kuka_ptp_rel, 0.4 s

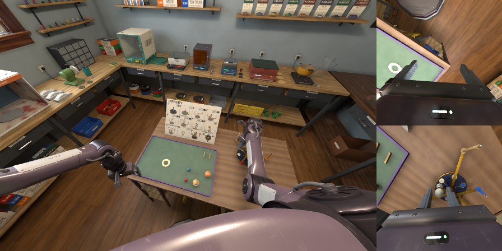R joints 19 11 30 66 10 -89 122, 485 -492 135, 0 0 -100, 29 -96 0, 35. L joints 76 42 -113 87 -57 -9 135, 458 234 139, 0 0 -100, 0 100 0, 110. Torso joints 925. Base. Camera 132 -21 854, 64 -17 -75, -26 -97 0

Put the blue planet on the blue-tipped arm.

R: PTP_REL {A1 -2.33, A2 -0.95, A3 -2.02, A4 8.43, A5 1.05, A6 -6.09, A7 -0.34}
R: GRIP(39.3)
L: PTP_REL {A1 0.01, A2 0.11, A3 -0.01, A4 0.13, A5 0.03, A6 -0.05, A7 0.00}
